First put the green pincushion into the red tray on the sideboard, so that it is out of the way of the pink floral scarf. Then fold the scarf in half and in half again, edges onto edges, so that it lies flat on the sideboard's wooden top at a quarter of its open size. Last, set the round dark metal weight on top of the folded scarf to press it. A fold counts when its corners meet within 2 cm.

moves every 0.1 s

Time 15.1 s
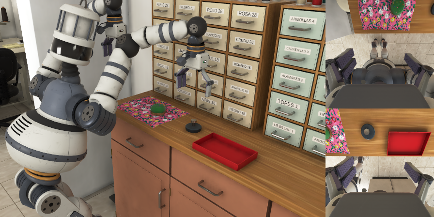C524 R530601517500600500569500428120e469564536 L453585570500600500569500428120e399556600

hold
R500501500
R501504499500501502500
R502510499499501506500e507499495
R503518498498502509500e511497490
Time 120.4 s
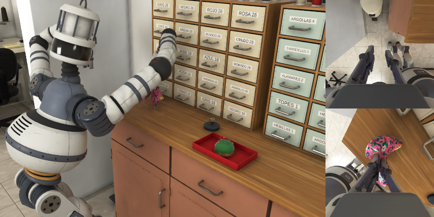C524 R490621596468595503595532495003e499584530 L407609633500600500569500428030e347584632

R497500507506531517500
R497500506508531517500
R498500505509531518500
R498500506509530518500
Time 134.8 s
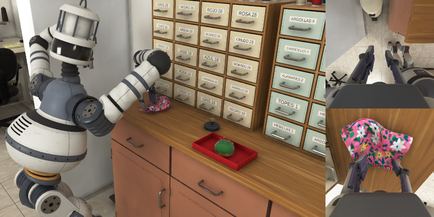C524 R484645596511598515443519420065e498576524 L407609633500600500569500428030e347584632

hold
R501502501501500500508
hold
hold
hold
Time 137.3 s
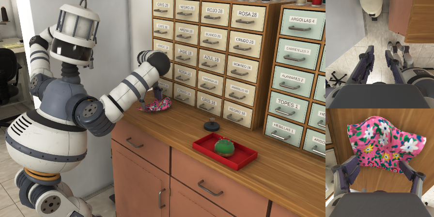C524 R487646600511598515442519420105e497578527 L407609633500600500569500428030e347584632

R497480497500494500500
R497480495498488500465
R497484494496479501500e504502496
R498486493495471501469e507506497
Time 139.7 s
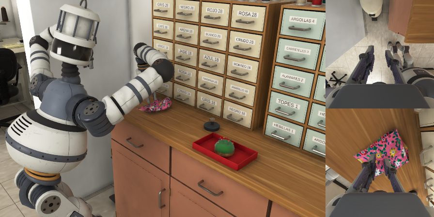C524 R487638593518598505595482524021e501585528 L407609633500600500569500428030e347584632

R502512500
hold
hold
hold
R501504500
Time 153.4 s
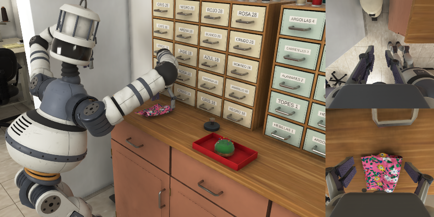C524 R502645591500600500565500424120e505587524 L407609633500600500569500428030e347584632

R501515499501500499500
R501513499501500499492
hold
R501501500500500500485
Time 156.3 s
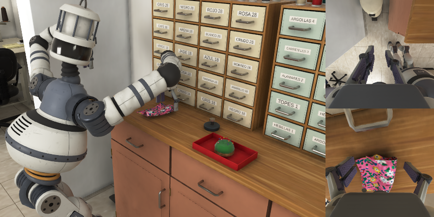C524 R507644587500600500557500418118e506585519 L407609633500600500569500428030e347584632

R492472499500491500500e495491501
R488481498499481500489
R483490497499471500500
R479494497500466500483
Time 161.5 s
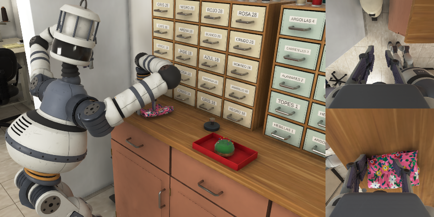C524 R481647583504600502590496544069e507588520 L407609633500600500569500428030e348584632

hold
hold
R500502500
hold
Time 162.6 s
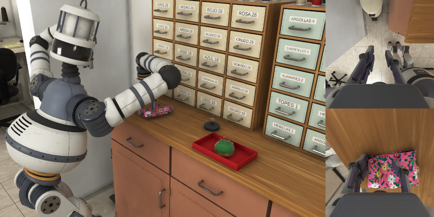C524 R481647583502600501590498544064e508589520 L407609633500600500569500428030e348584632

R500501500499500503490
R501501501499500502490
R502501501
R502502501
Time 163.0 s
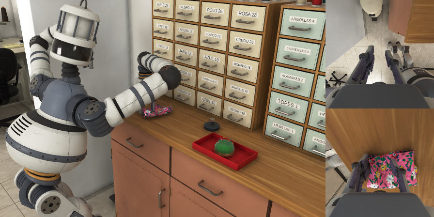C524 R482646583500600500590500544055e508589520 L407609633500600500569500428030e348584632

R502502500
R503501501
hold
hold
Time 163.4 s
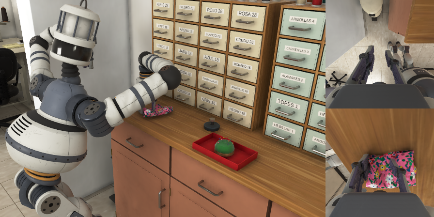C524 R483646583500600500590500544054e508589520 L407609633500600500569500428030e348584632

hold
R500501500500500500494
hold
R501502500499500500490
R501502500499500500490
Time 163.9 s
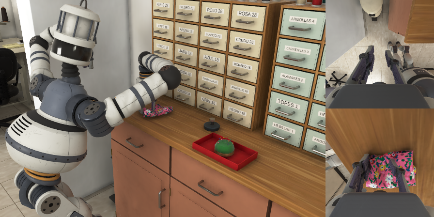C524 R483646583500600500590500544045e508589521 L407609633500600500569500428030e348584632

R502502500499499501497
R502502501
R503502501500500501500
R502502501
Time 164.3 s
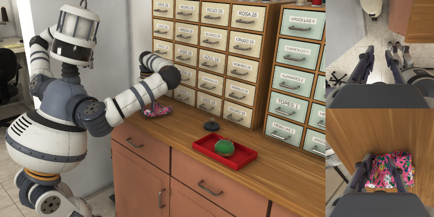C524 R483646584499600500590501545043e508589521 L407609633500600500569500428030e348584632

R502502501
R501503501501500498500
R501503500501500497500
R500502500501500497500
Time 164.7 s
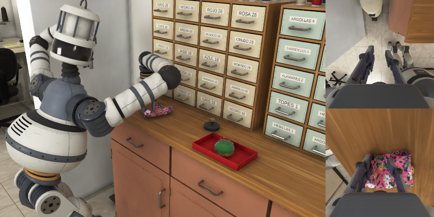C524 R484646584502600501590498544042e507589521 L407609633500600500569500428030e348584632

R500502500501500497500
hold
hold
hold
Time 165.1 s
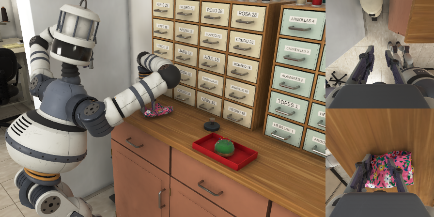C524 R484646584504600502590496544043e507588520 L407609633500600500569500428030e348584632

R500502500501500499500
R500501500503500496500
R500500500504500493508
R499500499504500491500
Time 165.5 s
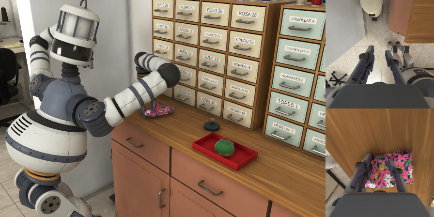C524 R483646584510599505589489544043e507587520 L407609633500600500569500428030e348584632

R500500500504500492516
R502501501
R504501502501500498500
R505502502
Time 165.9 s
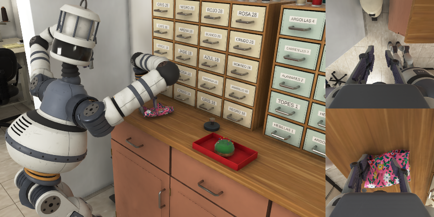C524 R484645584515599508588483543059e506585519 L407609633500600500569500428030e348584632

hold
R502502501
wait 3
R501502500500500499486
hold
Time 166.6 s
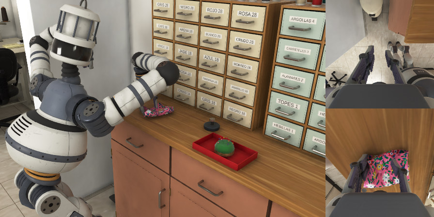C524 R485645584515599507588483544059e506585520 L407609633500600500569500428030e348584632

R499502499500500499477
R496502498
R494502497500500500500
R494502497500500501500
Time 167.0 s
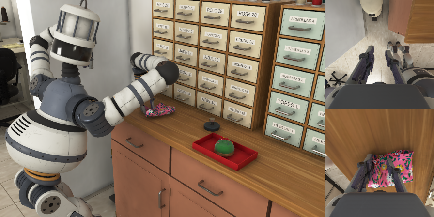C524 R483645583516599507588483543035e506584520 L407609633500600500569500428030e348584632

R496502499499500503500
R499503500497500506500
R501503501496500508500
R501503500497500507500
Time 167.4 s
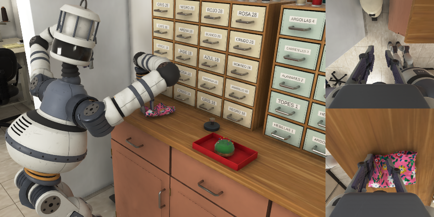C524 R483646583508600504589491544035e506586520 L407609633500600500569500428030e348584632

R500502500498500505504
R500502500
hold
hold
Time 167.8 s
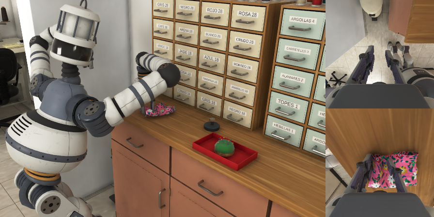C524 R483646583505600502590494544039e507587520 L407609633500600500569500428030e348584632

R500502500500500500505
R501503501
R502502501500500501505
R503502501
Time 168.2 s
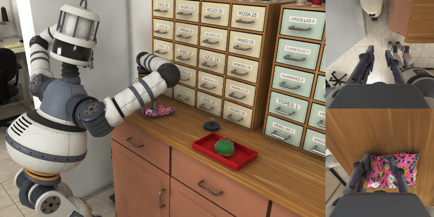C524 R483646584504600502590495544050e507587520 L407609633500600500569500428030e348584632

R503502501500500501505
R504502502
R503502502500500500505
R504503502
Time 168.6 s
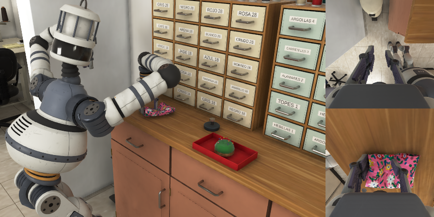C524 R484646584504600502590496544061e507587520 L407609633500600500569500428030e348584632

R503502501
R504503501500500500500
R503503501
hold
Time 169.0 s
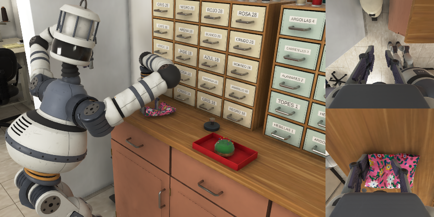C524 R485646585503600502590496544061e507588520 L407609633500600500569500428030e348584632

hold
R501502501
R501501500502500496500
R500500500504500492500
R498499499505500488500
R498499499506500486500
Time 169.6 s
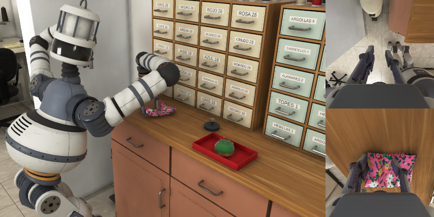C524 R485646584511599505589488544061e506585520 L407609633500600500569500428030e348584632

R498500499507500486500
R499501499507500488500
R500503500504500492500
hold
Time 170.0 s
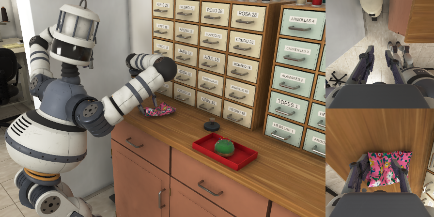C524 R484645584525596513586472542060e504581519 L406609633500600500569500428030e348584632

R502504501
hold
hold
R500498499
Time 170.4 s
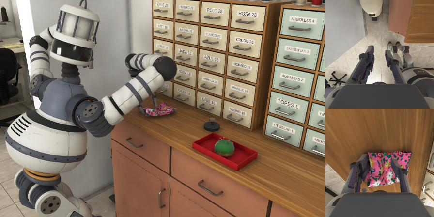C524 R484645584526596513586471542060e503580519 L407609633500600500569500428030e348584632

R498492497
R495484495
R493479494500501500500
R493478492499506504500
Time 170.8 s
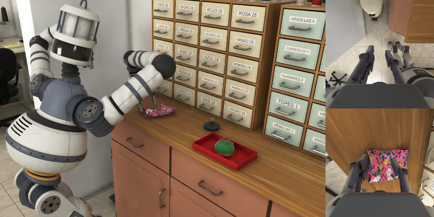C524 R482640582526596513586471542061e502577518 L407609633500600500569500428030e348584632

R493479491497512509500
R495486492498521512500e501499497
R497494493498528512500e503502498
R499501494499532512500e504503497
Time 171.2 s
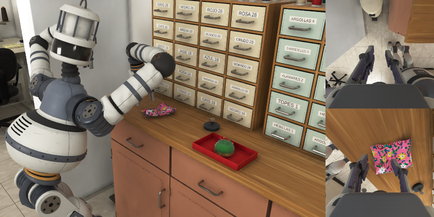C524 R480634579516599505597484520061e502576516 L407609633500600500569500428030e347584632

R499502494499532512500e504503495
R499502494500529510500e505503493
R499502495500523508500
R499501497500514505500
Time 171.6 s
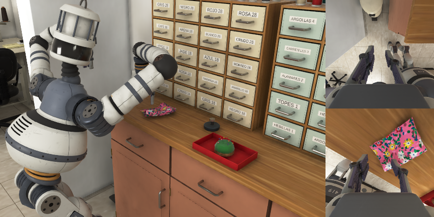C524 R480634577503600501598497482061e504577514 L407609633500600500569500428030e347584632

hold
hold
hold
R501502503500493499503
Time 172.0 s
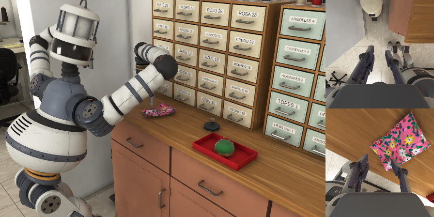C524 R480635577501600501597499477061e504577513 L407609633500600500569500428030e347584632

R503504506500487499512
R504506511499478498500
R505508513499473498518
R504510513499472498500
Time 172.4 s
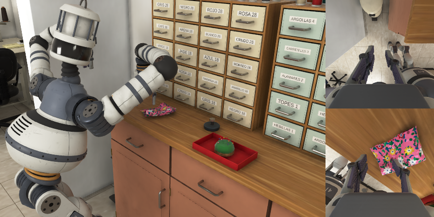C524 R481637580503600500600497502076e504579517 L407609633500600500569500428030e347584632

R504513511500476499500e503512510
R502516508500484499500e504513508
R502519505
R501519502
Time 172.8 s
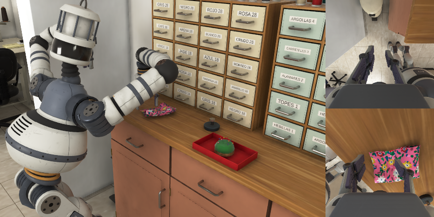C524 R482643583504600500597496525079e505584520 L407609633500600500569500428030e347584632

R500516501
R500510500
R500504500
hold
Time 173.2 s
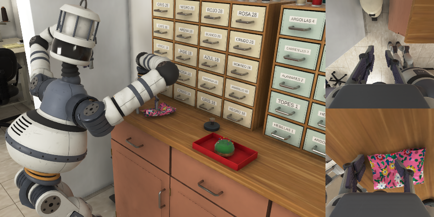C524 R482647584504600501597496525079e506585521 L407609633500600500569500428030e347584632

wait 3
R500501500
R500502500
hold
R500502500
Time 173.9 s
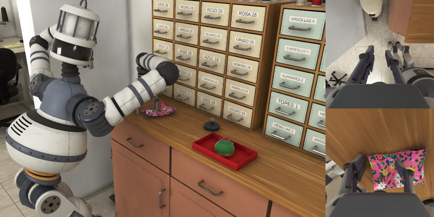C524 R482647584504600501597496525079e506585521 L407609633500600500569500428030e347584632

hold
R500502500
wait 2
R500502500500500500495
R500501500
R500500500500500499490
hold
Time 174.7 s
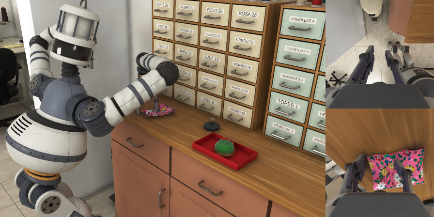C524 R482647584504600501597496525069e506585521 L407609633500600500569500428030e347584632

R500502500500500500493
R500501500500500500500
hold
hold
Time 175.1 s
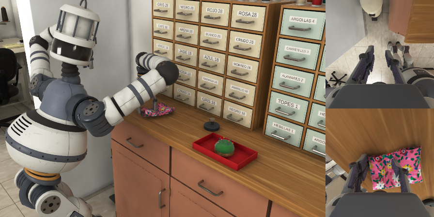C524 R482647584504600501597495525062e505585521 L407609633500600500569500428030e347584632

hold
R500502500500500500493
R500501500
R500502499500500499496
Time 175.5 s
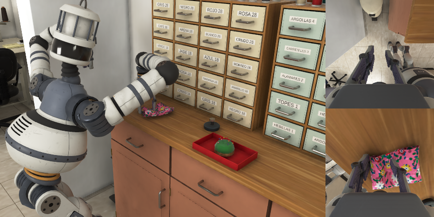C524 R482647584505600501597495525055e505585521 L407609633500600500569500428030e347584632

R500501499
hold
hold
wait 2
R500501500499500501500
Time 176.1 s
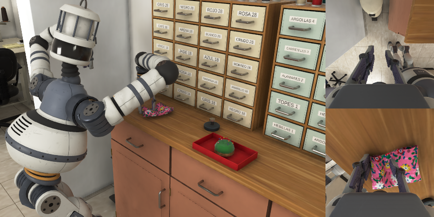C524 R482646584505600501597494525052e505584521 L407609633500600500569500428030e347584632

R501501500499500502500
R501500500499500504495
R501501500499500504500
R501501500499500503490
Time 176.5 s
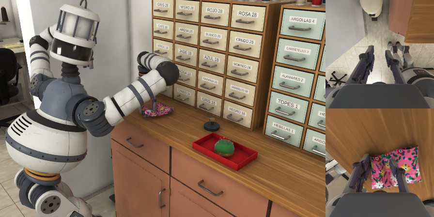C524 R483646584501600500597499525050e506585521 L407609633500600500569500428030e347584632

R501501500500499502490
R502502500500498501494
R502502500500497501500
R502501500
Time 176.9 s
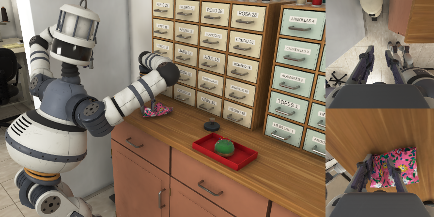C524 R483646584500600500596500527038e506586520 L407609633500600500569500428030e347584632

R503501500499498500500
R503501500499498500500
R502502500
hold
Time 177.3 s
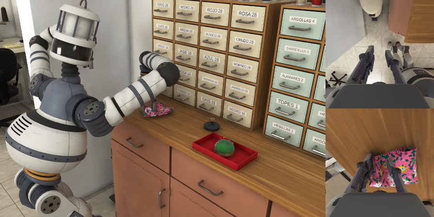C524 R484646584500600500596500529038e506586520 L407609633500600500569500428030e347584632

hold
R501502500501500499500
R500502500501499498500
R500502500501499497500
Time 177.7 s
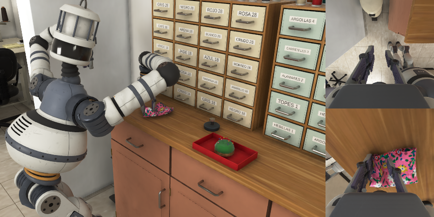C524 R484646584502600501595498530038e506586520 L407609633500600500569500428030e347584632

R500502500501500497500
hold
hold
R501503500500500499505
hold
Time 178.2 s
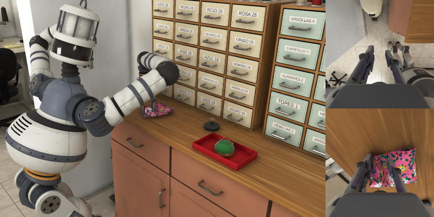C524 R484646584504600502595496530038e506585520 L407609633500600500569500428030e347584632

hold
R500502500
hold
R500502500
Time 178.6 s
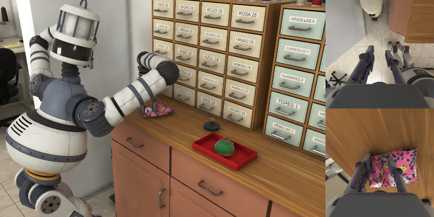C524 R484646584505600501595495529043e506585520 L407609633500600500569500428030e347584632

R501502500500500500504
R502502500
R503502501500500501504
R503502501
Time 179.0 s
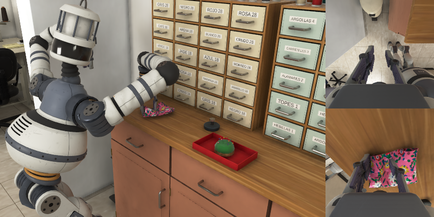C524 R484646584504600501595496529051e506585520 L407609633500600500569500428030e347584632

R503502501
R503502501
R503502501
hold
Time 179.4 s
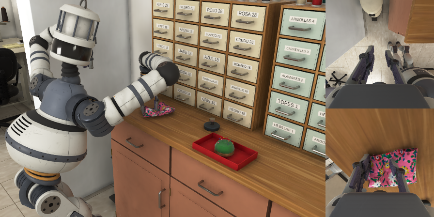C524 R485646584503600501595496529051e506585520 L407609633500600500569500428030e347584632

hold
hold
R501502500500500500505
hold
hold
